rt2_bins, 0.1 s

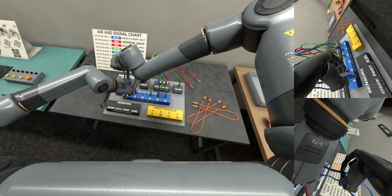R 586 122 279, 53 -18 -83, 33 94 0, 0, tips 17 36 108, 24 51 109, 6 45 63, -14 42 56. L 496 123 176, 37 20 -91, -23 97 12, 27, tips 17 -25 123, 25 -69 125, 6 -69 124, -15 -69 121. Base. Head 0 57. Camera 120 0 715, 54 0 -84, 0 -100 0

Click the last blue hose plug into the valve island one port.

0 128 128 128 128 128 128 254 128 128 128 128 128 128 128 128 128 128 128 128 128 128 128 128 128 128 183 128 128 128 128 128 128 128 128 128 128 128 128 128 128 128 128 128
